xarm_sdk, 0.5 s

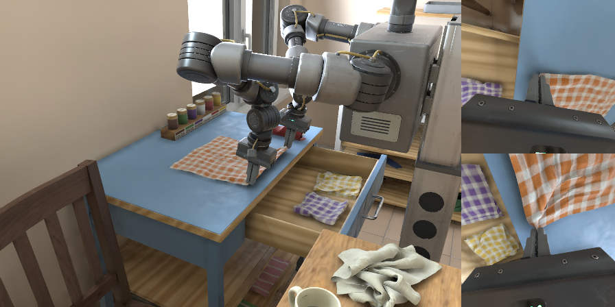R 378 -84 788, 17 0 -98, 98 0 17, 2. L 375 215 787, 17 0 -99, 99 0 17, 2. Base. Camera -115 1179 1385, 46 -78 -43, -87 -50 -1
right.set_servo_cartesian([378.0, -84.0, 788.4, 169.9, -0.1, 90.2])
right.set_gripper_position(19)
left.set_servo_cartesian([374.8, 215.2, 787.2, 170.2, -0.1, 90.2])
left.set_gripper_position(18)
base.move(0.0, 0.0, 0.0)

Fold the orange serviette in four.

right.set_servo_cartesian([388.6, -82.6, 816.8, 171.4, -0.1, 90.3])
right.set_gripper_position(46)
left.set_servo_cartesian([386.9, 217.2, 817.1, 171.7, -0.1, 90.2])
left.set_gripper_position(46)
base.move(-0.1, 0.0, 0.0)
